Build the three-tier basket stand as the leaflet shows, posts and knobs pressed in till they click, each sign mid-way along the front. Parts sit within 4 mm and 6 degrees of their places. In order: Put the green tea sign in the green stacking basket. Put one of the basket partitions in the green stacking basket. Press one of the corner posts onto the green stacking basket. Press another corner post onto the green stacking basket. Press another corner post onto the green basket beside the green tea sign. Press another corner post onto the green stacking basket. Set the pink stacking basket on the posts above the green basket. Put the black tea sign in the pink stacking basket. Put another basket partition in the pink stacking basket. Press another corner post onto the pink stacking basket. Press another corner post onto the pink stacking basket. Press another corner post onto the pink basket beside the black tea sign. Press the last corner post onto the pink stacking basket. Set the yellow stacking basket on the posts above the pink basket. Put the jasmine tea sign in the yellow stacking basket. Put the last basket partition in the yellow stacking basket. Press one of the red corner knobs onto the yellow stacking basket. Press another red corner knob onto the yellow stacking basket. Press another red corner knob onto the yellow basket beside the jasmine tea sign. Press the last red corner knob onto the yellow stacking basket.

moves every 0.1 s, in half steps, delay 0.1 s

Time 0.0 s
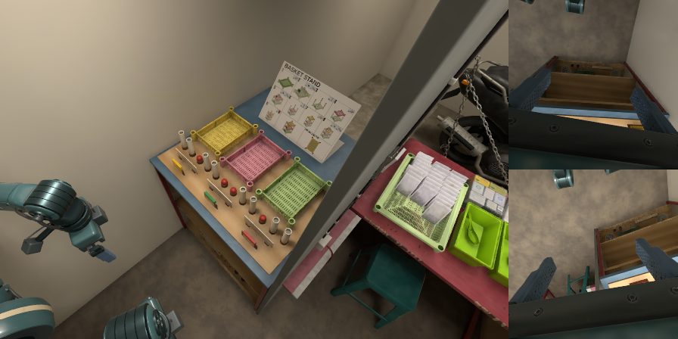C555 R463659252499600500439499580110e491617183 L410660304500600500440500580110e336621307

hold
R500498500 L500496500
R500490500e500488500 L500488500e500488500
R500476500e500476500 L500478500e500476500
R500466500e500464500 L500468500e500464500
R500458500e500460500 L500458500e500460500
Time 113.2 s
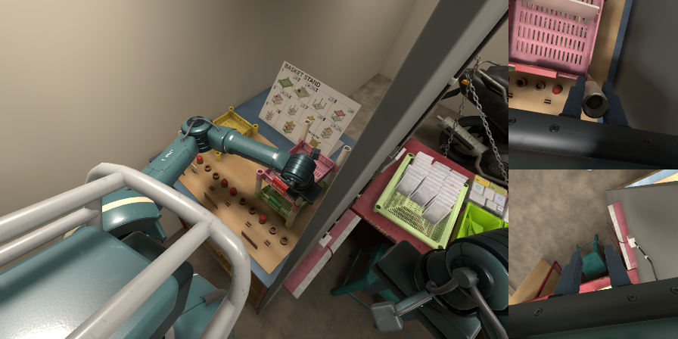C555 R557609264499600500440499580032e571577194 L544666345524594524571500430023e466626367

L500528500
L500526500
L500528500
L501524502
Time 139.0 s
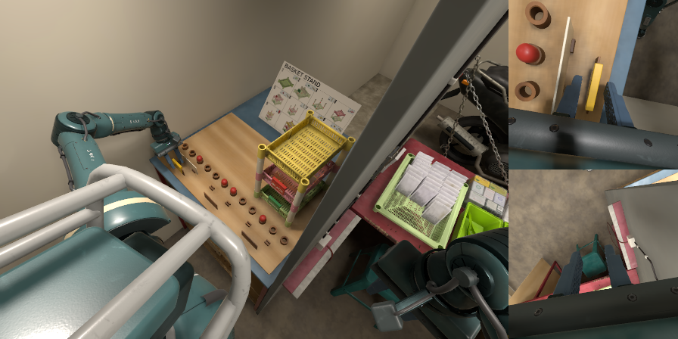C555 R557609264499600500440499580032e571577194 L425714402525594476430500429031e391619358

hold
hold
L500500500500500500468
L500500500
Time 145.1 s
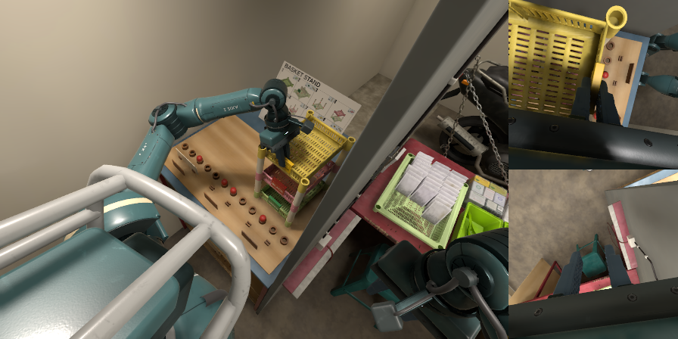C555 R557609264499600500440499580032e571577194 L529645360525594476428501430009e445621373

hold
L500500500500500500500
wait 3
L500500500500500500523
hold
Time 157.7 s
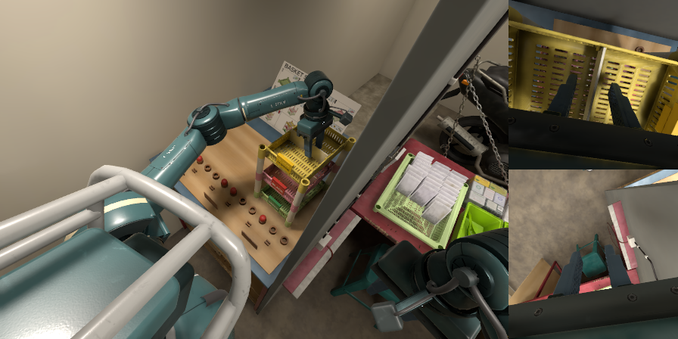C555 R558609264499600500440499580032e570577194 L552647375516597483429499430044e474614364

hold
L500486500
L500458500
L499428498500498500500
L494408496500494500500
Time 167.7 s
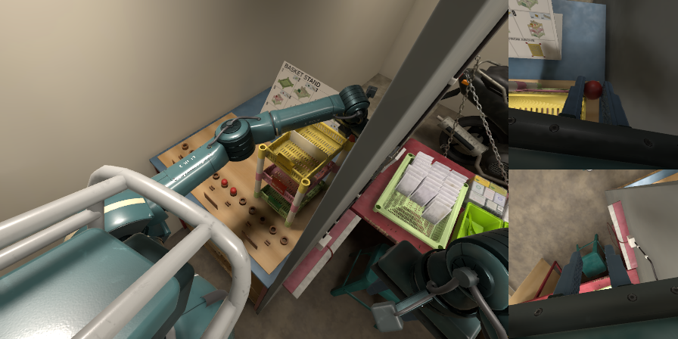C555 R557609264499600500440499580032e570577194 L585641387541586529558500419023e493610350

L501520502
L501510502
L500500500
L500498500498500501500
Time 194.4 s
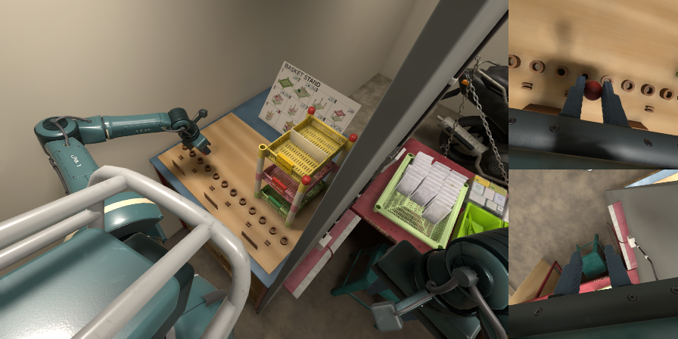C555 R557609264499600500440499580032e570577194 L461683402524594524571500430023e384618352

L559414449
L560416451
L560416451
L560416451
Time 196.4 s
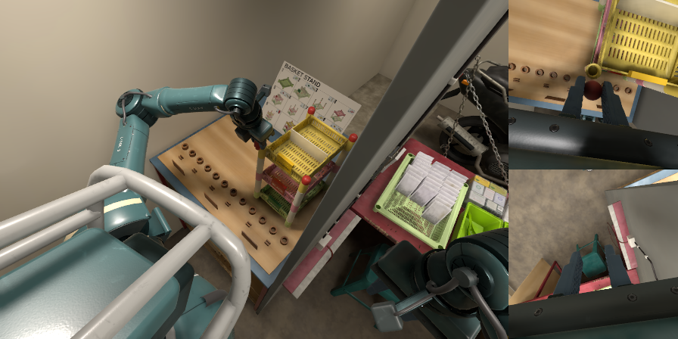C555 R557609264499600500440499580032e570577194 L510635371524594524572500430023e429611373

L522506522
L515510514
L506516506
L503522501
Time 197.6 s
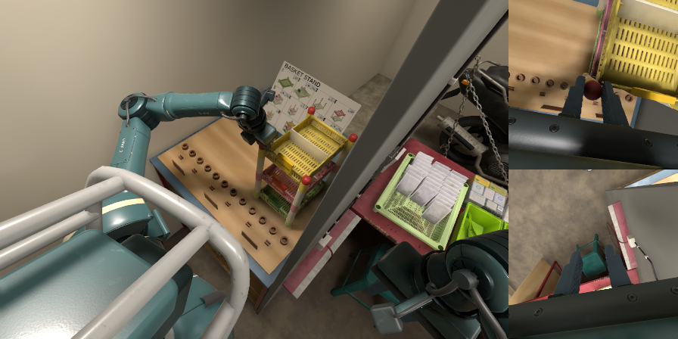C555 R557609264499600500440499580032e571577194 L513642375525593525571500430023e429613373

L500502500
hold
hold
L500502500498500501521
hold
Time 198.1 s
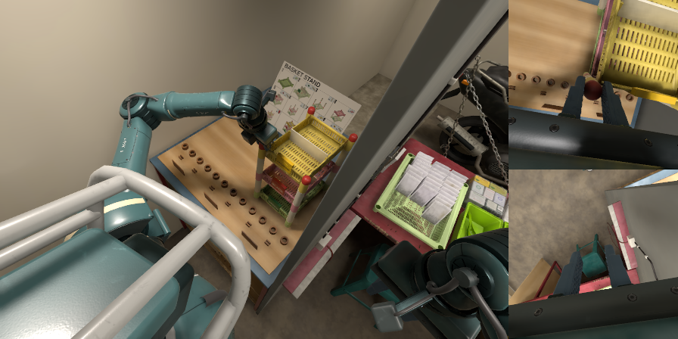C555 R558609264499600500440499580032e570577194 L513642375524594525571500430023e429613373

L500500500
hold
hold
hold
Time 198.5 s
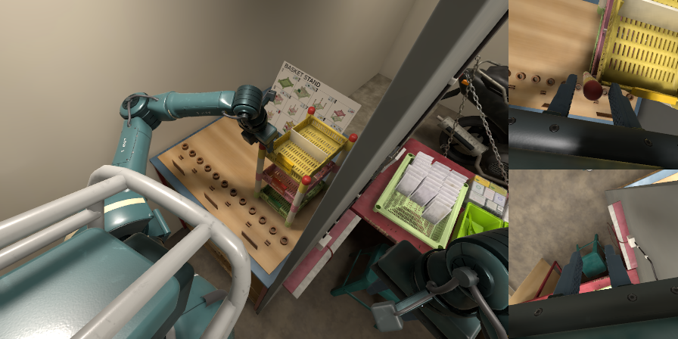C555 R557609264499600500440499580032e570577194 L513642375524594524571500430044e429613373

L500484500
L500458500
L488434508
L467426523
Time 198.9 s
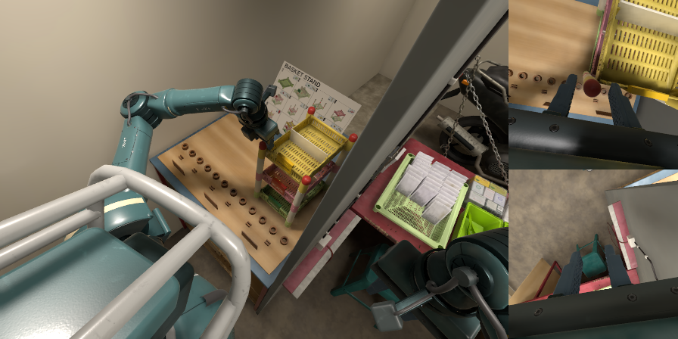C555 R558609264499600500440499580032e570577194 L512634375524594524571500430044e430611373

L452438532e467480494
L450458535
L462478527
L483492512
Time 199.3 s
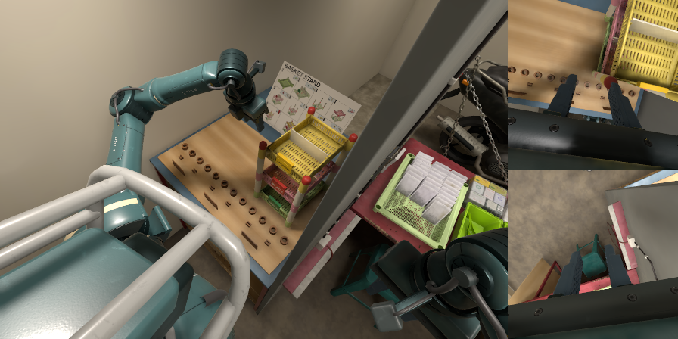C555 R557609264499600500440499580032e570577194 L503624381525594524571499430044e424609372

hold
hold
L500500500
hold
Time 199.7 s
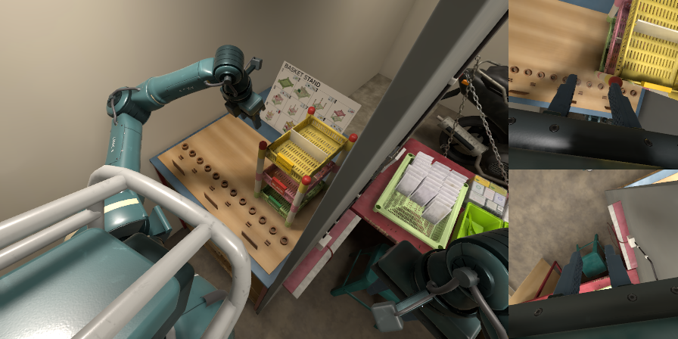C555 R558609264499600500440499580032e570577194 L502624381524594524571499430044e423609372

hold
hold
hold
hold
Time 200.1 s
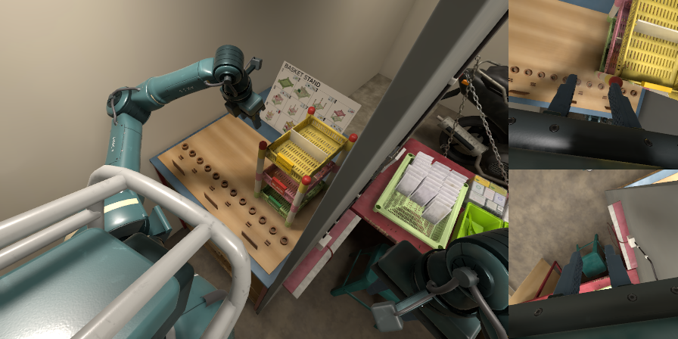C555 R558609264499600500440499580032e570577194 L502624382524594524571500430044e423609372

hold
hold
hold
hold
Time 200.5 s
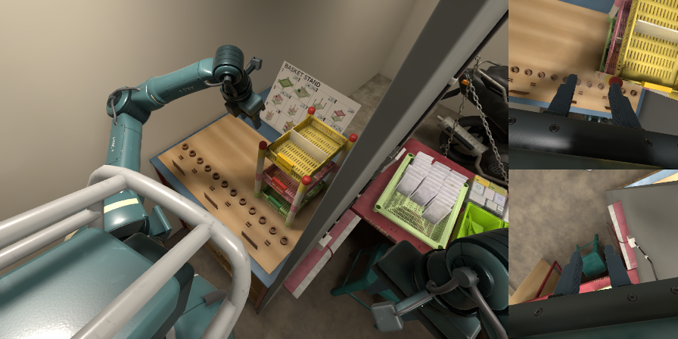C555 R558609264499600500440499580032e570577194 L502624382524594524571500430044e423609372

done
